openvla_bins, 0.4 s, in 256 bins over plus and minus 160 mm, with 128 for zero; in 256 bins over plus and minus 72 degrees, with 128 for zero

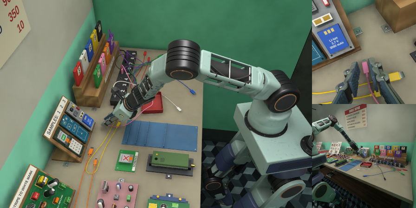R -217 75 1351, -61 40 68, 30 -68 67, 22. Base. Camera 1044, 0 -71 -71

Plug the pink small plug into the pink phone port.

128 134 134 128 128 128 41 128 128 128
